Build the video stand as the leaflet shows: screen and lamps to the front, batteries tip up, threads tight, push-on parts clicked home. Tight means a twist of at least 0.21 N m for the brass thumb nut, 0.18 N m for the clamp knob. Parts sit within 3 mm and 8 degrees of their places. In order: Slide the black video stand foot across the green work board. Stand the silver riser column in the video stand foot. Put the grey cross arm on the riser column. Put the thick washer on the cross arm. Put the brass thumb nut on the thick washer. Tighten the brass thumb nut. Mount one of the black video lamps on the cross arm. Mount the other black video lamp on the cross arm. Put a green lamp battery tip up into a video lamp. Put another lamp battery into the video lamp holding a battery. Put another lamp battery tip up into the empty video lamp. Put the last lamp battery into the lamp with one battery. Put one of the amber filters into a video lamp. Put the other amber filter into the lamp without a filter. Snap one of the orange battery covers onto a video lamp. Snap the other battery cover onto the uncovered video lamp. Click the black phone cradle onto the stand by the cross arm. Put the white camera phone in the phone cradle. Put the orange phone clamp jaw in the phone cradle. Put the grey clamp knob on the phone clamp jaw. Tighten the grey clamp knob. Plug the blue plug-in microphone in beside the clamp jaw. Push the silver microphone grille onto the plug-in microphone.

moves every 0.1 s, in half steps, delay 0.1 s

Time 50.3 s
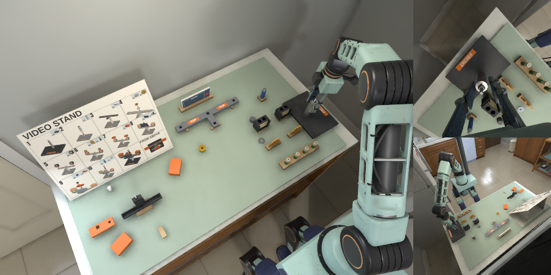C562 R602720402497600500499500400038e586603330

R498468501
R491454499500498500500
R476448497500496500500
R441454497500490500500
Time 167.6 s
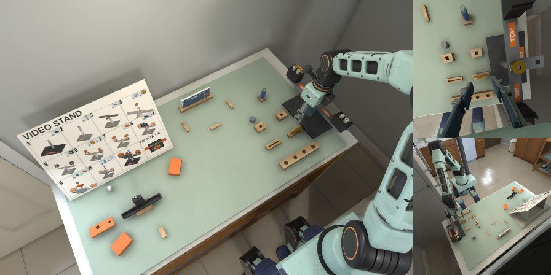C562 R589716383500600501582500557050e600590315

R500542492498508501500
R499520496
R499506498
hold
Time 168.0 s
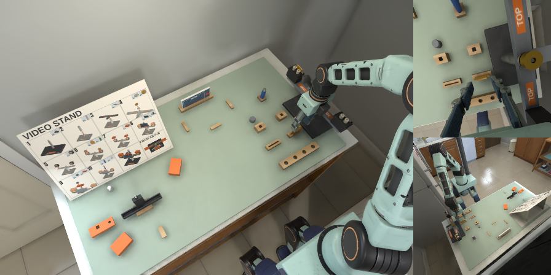C562 R589724381499600500586501552050e600593319

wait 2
R500514500
R502526499499500498500
R502532499
R500526500
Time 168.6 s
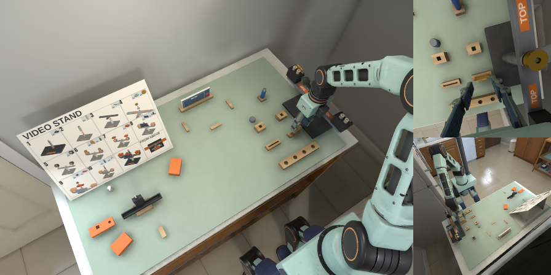C562 R589726381500600499585500552050e599594321

R500516500
hold
hold
R500500500500500500460
R500500500500500500460
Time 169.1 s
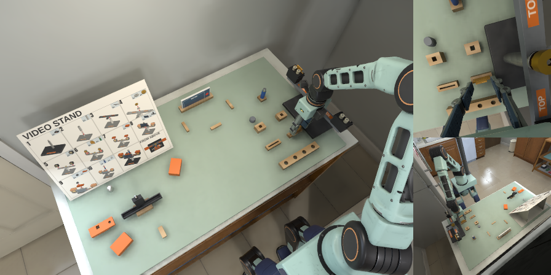C562 R589730381500600499585500552050e599596323

R500500500500500500460
R500500500500500500460
R500500500500498500470
hold
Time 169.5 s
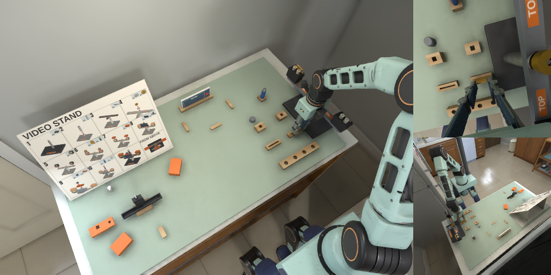C562 R589730381500600499585500552029e599596323

hold
hold
R500484500
R500466500
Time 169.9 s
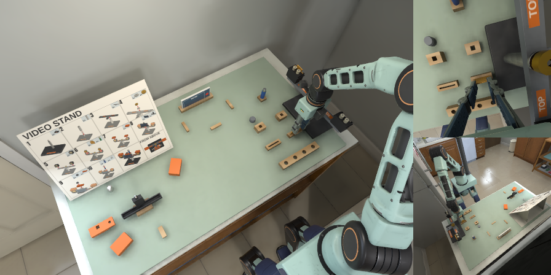C562 R589730381500600499585500553029e599596323

R504444499500496500500
R510426499500488500500
R524408497500470500500
R538398495498450501500
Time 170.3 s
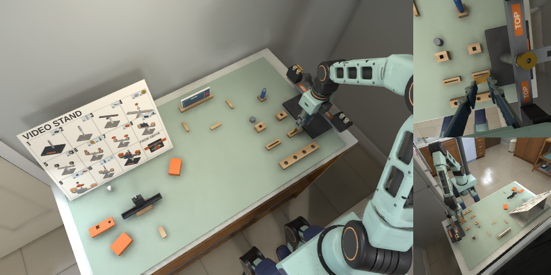C562 R590719381500600500583500556029e600591316

R553398494497434503500
R563404495499422503500
R569416493498414501500
R571428493498410501500
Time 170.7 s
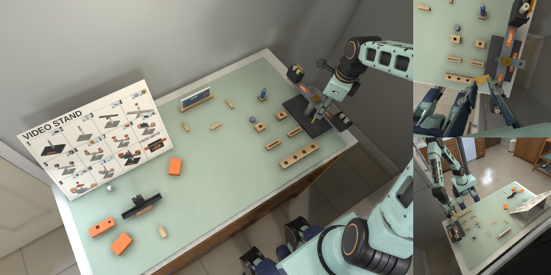C562 R602694380499600500540500591029e606583301

R572442495498408501500
R571458493501410502500
R563484493501418502500
R553508494500432500500e534508500
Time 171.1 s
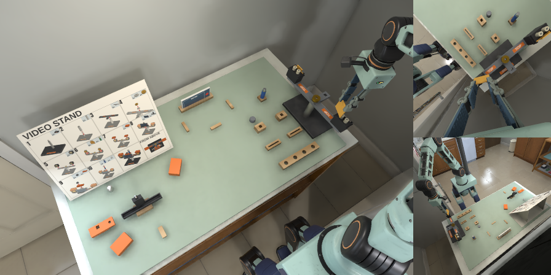C562 R616683378498600499481500598029e610582297

R532526496500456500500
R514532498500482500500
R502520499
hold
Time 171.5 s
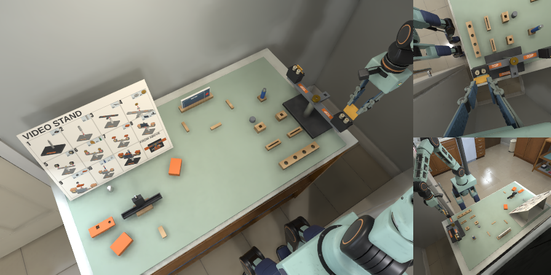C562 R624688377498600498449500586029e616584298

R500500500500500500500
hold
hold
R501502502495502497500
R503504501487502493500
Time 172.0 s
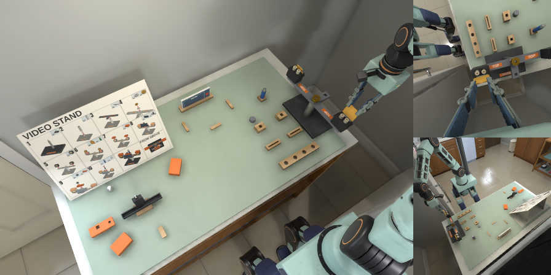C562 R624688378498600498449500586029e616584298

R501506502487502491500
R499508503489500493500
R500508500494500495500
R500508500
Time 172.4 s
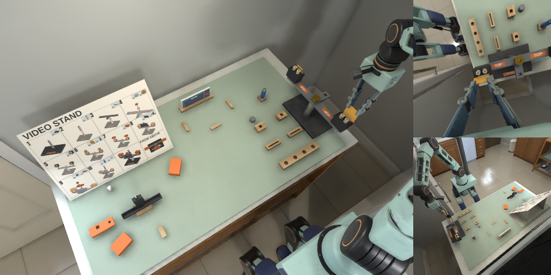C562 R624689378503599490450510586029e616587304

R497504499
R496500499
R494498502
R495500506
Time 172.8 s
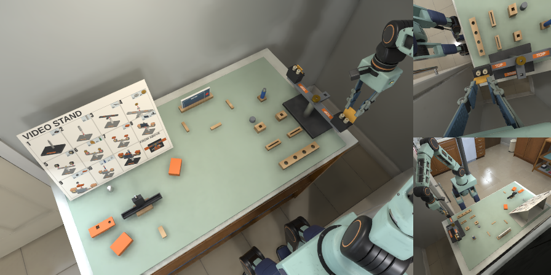C562 R623690378503599489450511586029e616587304

R496500508
R497500505
R500502500506500505500
R503504495511500507500
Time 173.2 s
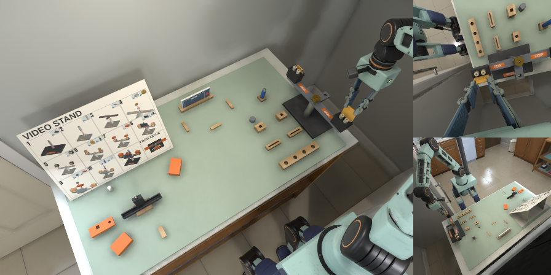C562 R622690379504599489450511586029e616587305

R504504492513500509500
R504506492513500509500
R503506497508500506500
R502506499
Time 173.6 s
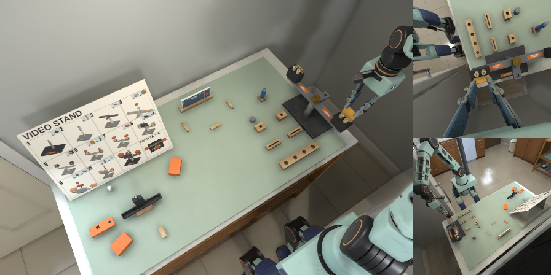C562 R623691378497600499450500587029e617585299

hold
hold
hold
R500510500
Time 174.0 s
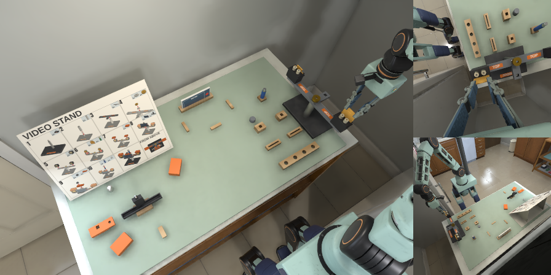C562 R623692378497600499450499586029e617585299

R500520500
R500528500
R500532500
R500526500
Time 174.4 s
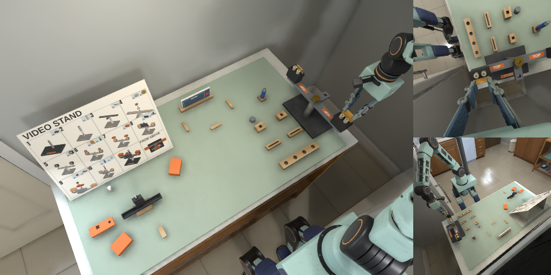C562 R623696377497600499450499587029e618586301

R498518501
hold
R500504500500498500511
hold
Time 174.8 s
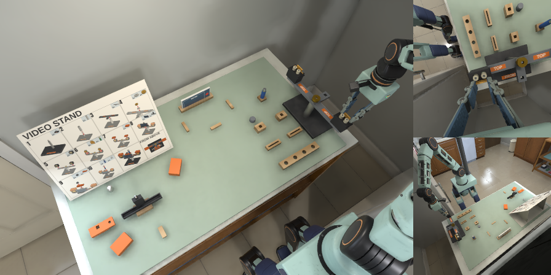C562 R623700377497600499450500586029e618587302

hold
hold
hold
hold
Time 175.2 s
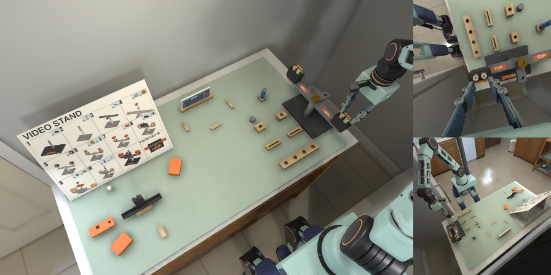C562 R623700377497600499449499586039e618587302

R500486500
R494470495
R467458483
R437456465500498500500
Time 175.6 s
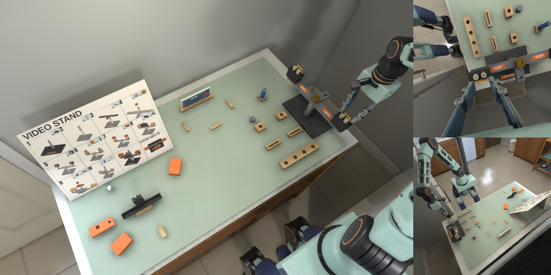C562 R622696377497600499449499586040e616584299

R411466454502494499500
R397482446499494498500
R390492442499494498500
R388496443498494501503
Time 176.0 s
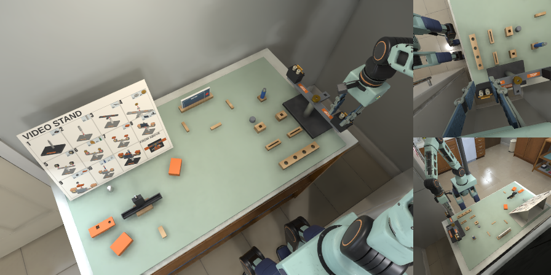C562 R605690368498600500446499584040e606579290

R390500442499494503500
R392506443499494503504
R392508443498494501500
R393508445500494500500
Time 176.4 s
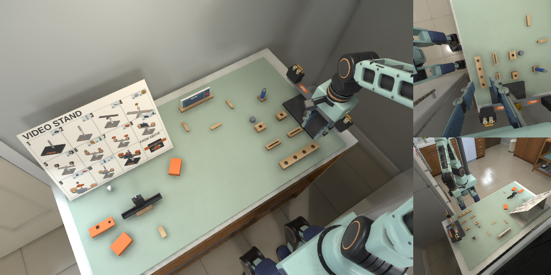C562 R581690355498600500443499582044e596576280

R391510444501494502500
R390512442499494503504
R392512443498494501500
R392514443498494501500
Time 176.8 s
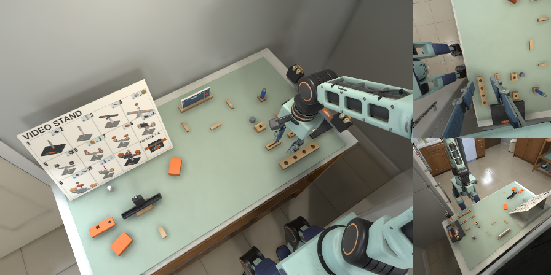C562 R557692342499600500439499579048e591576275

R390516442499496503500
R391516444499496503503e496508547
R393516445501494502500e492512561
R391518446501494502500e476516566
